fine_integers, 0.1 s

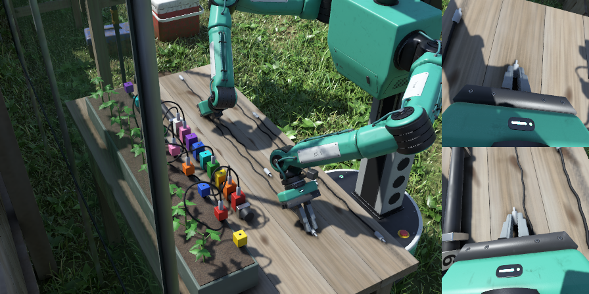R 580 -288 16, 0 -71 -71, -100 0 0, 11. L 579 385 16, 0 71 -71, 100 1 0, 11. Base. Camera 1281 1196 1123, -36 -70 -61, -88 47 -1
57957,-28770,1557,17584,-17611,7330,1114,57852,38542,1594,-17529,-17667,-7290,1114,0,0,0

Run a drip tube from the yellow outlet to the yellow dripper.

58224,-28480,3550,17597,-17699,7411,0,58025,38661,3164,-17555,-17738,-7318,12,0,6,4
